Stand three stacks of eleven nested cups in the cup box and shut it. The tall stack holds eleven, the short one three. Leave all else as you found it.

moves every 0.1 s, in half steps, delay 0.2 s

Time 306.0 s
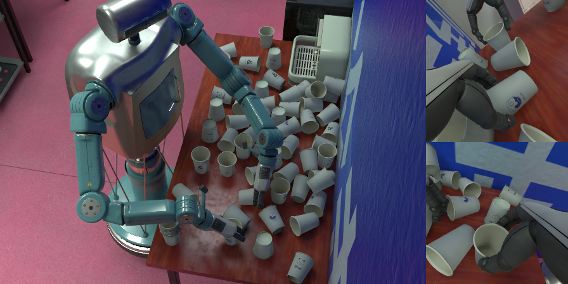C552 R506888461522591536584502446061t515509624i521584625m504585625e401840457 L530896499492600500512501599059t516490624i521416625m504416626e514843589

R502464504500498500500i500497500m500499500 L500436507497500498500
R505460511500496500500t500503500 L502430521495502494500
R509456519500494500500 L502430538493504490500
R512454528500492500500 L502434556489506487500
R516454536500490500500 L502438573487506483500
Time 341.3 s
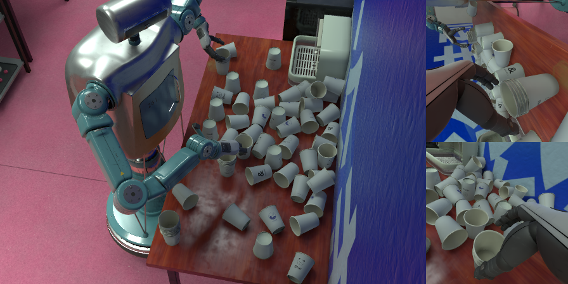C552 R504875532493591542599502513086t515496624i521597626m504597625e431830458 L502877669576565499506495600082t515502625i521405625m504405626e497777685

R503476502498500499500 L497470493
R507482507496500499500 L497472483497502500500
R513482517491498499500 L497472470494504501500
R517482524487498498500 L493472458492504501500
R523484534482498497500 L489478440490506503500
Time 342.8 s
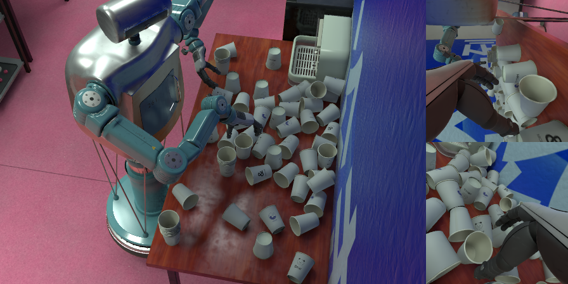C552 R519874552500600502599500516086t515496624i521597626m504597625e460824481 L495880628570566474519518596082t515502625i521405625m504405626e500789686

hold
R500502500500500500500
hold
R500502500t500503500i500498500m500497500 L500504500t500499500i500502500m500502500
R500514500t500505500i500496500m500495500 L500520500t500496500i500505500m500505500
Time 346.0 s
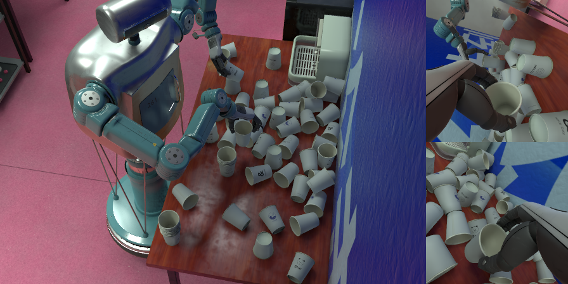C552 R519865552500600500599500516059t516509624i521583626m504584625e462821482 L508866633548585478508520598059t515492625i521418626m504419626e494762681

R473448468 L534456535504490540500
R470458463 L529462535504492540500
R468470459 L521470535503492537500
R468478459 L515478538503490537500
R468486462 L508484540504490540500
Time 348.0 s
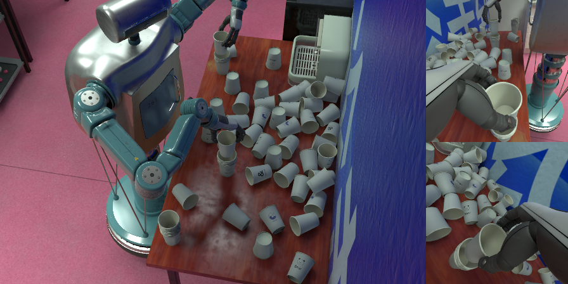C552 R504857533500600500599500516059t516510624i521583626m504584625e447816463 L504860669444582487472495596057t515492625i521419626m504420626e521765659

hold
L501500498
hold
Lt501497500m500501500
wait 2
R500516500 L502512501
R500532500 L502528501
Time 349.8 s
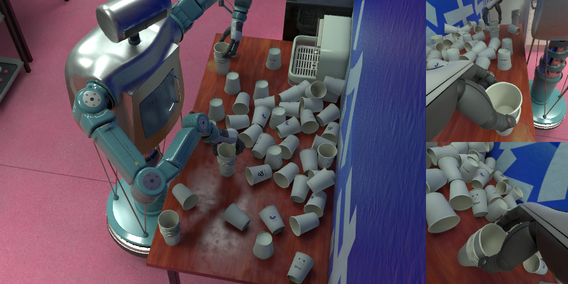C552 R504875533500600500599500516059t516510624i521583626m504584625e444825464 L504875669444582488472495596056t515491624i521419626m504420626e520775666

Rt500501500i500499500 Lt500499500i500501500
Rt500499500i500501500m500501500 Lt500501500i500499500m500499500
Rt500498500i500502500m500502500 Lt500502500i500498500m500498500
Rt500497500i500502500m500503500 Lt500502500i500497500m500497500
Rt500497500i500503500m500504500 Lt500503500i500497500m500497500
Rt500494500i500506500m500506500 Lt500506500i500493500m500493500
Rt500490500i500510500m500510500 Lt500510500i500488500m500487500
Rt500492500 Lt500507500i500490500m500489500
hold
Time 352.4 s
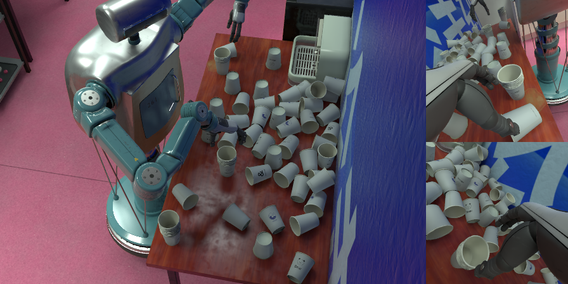C552 R504860533500600500599500516083t515498624i521595626m504596625e447817463 L513873692468595493487503599082t515502624i521405626m504405626e514780674

L500528500501500498500
hold
hold
hold
L500520500t500498500i500501500m500502500
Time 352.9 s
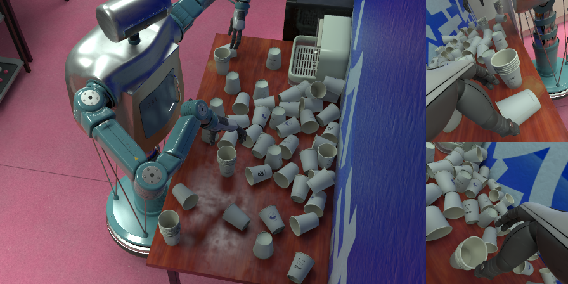C552 R504859533500600500599500516083t515498624i521595626m504596625e447816463 L514883694470595494489503599082t515502624i521405626m504405626e511788678

L500540500t500495500i500503500m500505500
L502550501i500504500
L502550501t500496500m500505500
L500540500t500496500i500504500
L500528500t500499500i500499500m500500499
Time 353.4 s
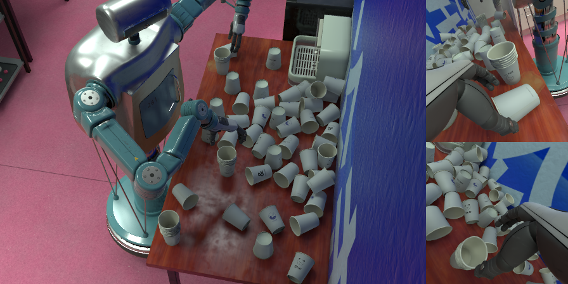C552 R504859533500600500599500516083t515498624i521595626m504596625e447817463 L514890694470595494489503599075t515498625i521408626m504409626e508794681

L500514500t500497500i500501500m500501500
L500506500500498500500t500499500i500501500
Lt500498500i500501500m500501500
Lt500498500i500501500m500501500
Lt500497500i500503500m500503500
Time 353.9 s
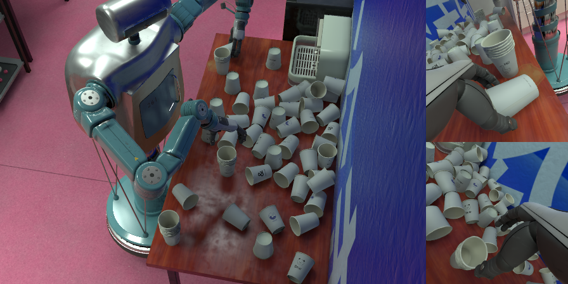C552 R504859533500600500599500516083t515498624i521595626m504596625e447817463 L514896694470595494489503599069t515495625i521410626m504412625e505800683

L500500500t500496500m500505500
L500502500t500496500i500503500m500505500
Lt500496500i500504500m500505500
Lt500501500m499500500
Li500504500
Lt500499500i500500499m500501500
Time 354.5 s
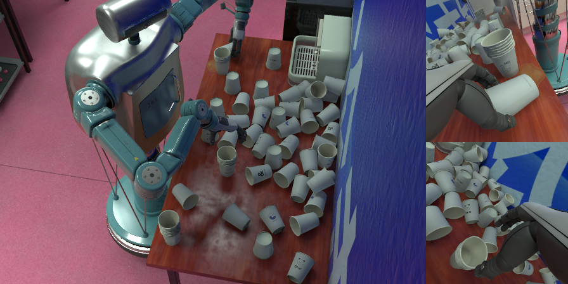C552 R504859533500600500599500516083t515498624i521595626m504596625e447817463 L514897694470595494488503599061t516491625i521414626m504416625e505800683

L500496500t500497500
L500478500
L500454500t500496500i500501501m500502500
L501434498
L498420496501502496500
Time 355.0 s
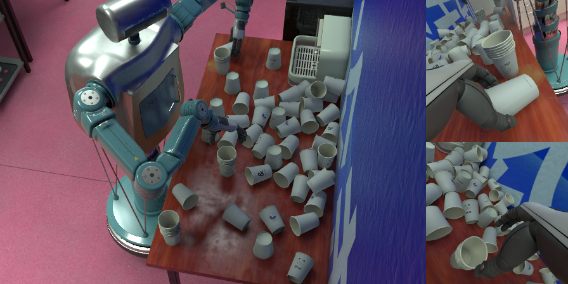C552 R504859533500600500599500516083t515498624i521595626m504596625e447817463 L514895694470595494488503599060t516491625i521416625m504416626e506798682

L494410491499504487500i500501500
L491404486499504477500
L486406482499506470500
L484412478500508466500e500412458
L482424477500508463500e491422464
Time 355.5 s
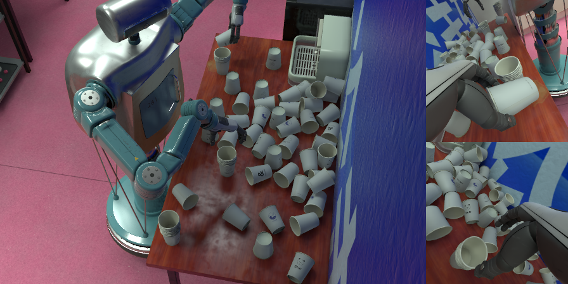C552 R504859533500600500599500516083t515498624i521595626m504596625e447817463 L513873692479598495491503600059t516490625i521416626m504417626e514777673

L483436476500508463500
L482448477500508463500
L484460478500508463500
L484470478501508461500
L485476477501510461500
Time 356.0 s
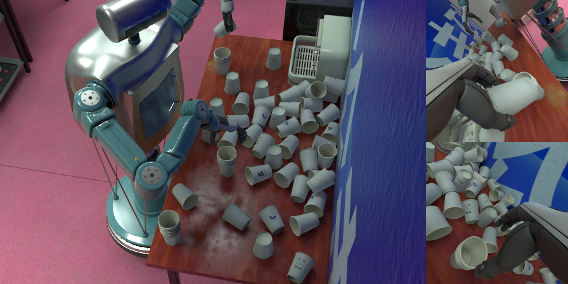C552 R504859533500600500599500516083t515498624i521595626m504596625e447817463 L510854686514599496499504600058t516490625i521416626m504417626e511756665

L484484478500510463500
L484492478498508462500
L485498477498508462500
L485504477500508463500e468504524
L484508478502508462500e472512529
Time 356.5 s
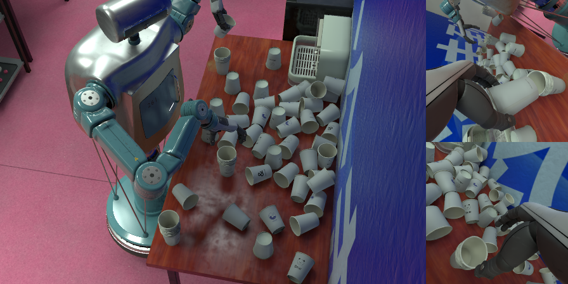C552 R504859533500600500599500516083t515498624i521595626m504596625e447817463 L507848680548588494507502600058t516490625i521416626m504417626e500748667

L485514479501508461500
L485520477501510461500
L485526477501508461500
L486530478501508464500
L488536482502508467500
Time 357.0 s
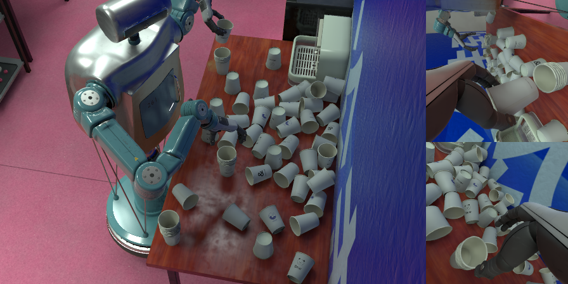C552 R504859533500600500599500516083t515498624i521595626m504596625e447817463 L504850674575565490515497599058t516490625i521416626m504417626e492752676

L491540486502506474500
L495542489500504483500
L498528496
L498510499501500498500
hold
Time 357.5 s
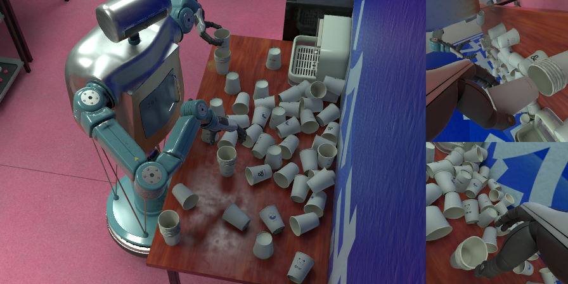C552 R504859533500600500599500516083t515498624i521595626m504596625e447817463 L502858669589543486519492598058t516490625i521416626m504417626e488768686

hold
Li500501500m500503500
hold
hold
L499500502
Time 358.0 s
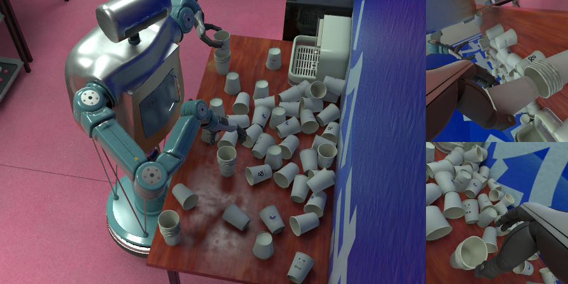C552 R504859533500600500599500516083t515498624i521595626m504596625e447817463 L502860669590542486519491598058t516490625i521416626m504417626e488769686

hold
hold
hold
L500512500e514518501
L500524500e529536501
L500538500e533552502
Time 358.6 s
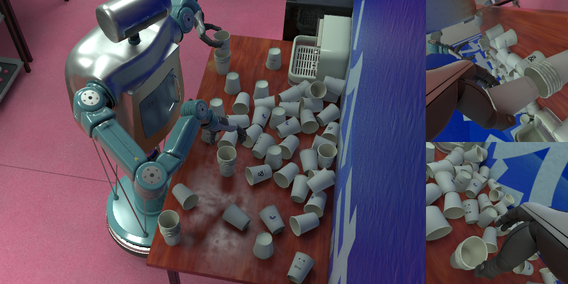C552 R504859533500600500599500516083t515498624i521595626m504596625e447817463 L501860669590542486519491598057t516490625i521417626m504418626e488769686

L500546500e533562502
L500546500e530560499
L500538500e524552498
L500528500
L500518500
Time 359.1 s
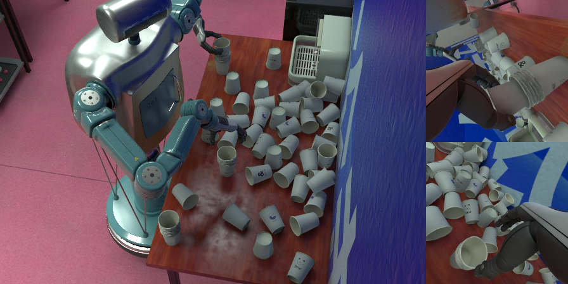C552 R504859533500600500599500516083t515498624i521595626m504596625e447817463 L501870669590542486519491598057t516490625i521417626m504418626e496783687

R500500500 L500510500
hold
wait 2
Rt500501500m500499500 Lt500499500m500501500
Lt500501500m500500501
Li500499500m500499500
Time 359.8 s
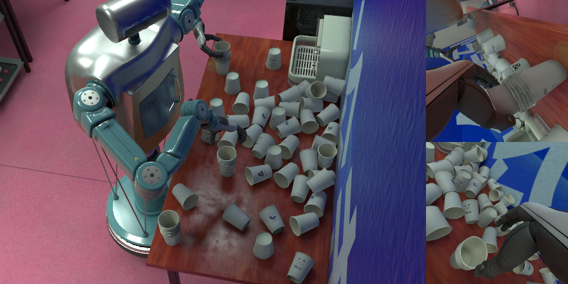C552 R504859533500600500599500516083t515498624i521595626m504596625e447817463 L501874669590542486519491598057t516490625i521417626m504418626e499788686

Lt500502500i500498500m500498500
Lt500503500i500497500m500497499
Lt500503500i500496500m500497500
Lt500508500i500491500m500491500
Lt500508500m500491500
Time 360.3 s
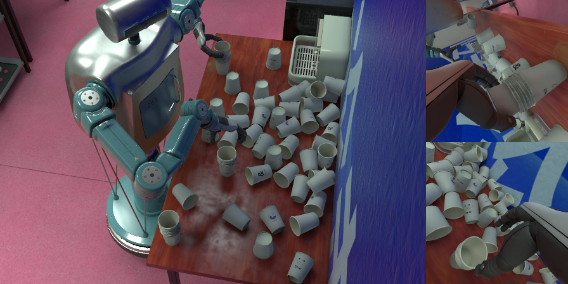C552 R504859533500600500599500516081t515499624i521595626m504595625e447817463 L502874669590542486519491598062t516492625i521415626m504415626e499788686

hold
hold
R501502498 L500492500
R504506495497500500500 L500480500e506486495
R508510489496498499500 L502470494499500502500
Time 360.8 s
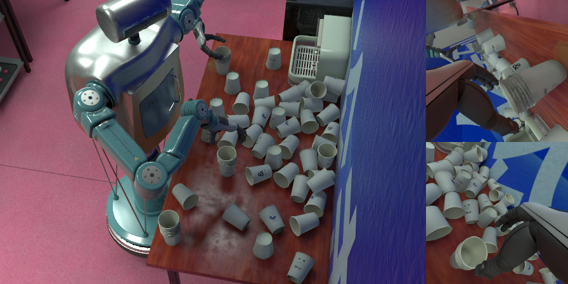C552 R504859533500600500599500516081t515499624i521595626m504595625e447817463 L502874669590542486519491598079t516500625i521407626m504406626e499788686

R514512481493496500500 L507468483495498506500
R519514470490496500500 L520468465493494513500
R525516462488496499500 L531466443490492520500
R530518455487494498500 L537470425487490528500
R533522450484492498500 L538482416485490534500
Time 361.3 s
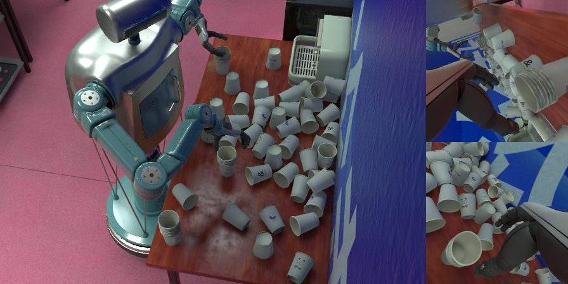C552 R507862527500600494598501519081t515499624i521595626m504595625e447816462 L504866664587548488516496599079t516501625i521407626m504406626e499778685

R536524450482492497500 L536494413484488536500
R536522450482492497500 L533502413484488533500
R536522450481492499500 L527510411484488533500
R536524450481492499500 L523518410484488533500
R533526450484492498500 L520524411484488536500
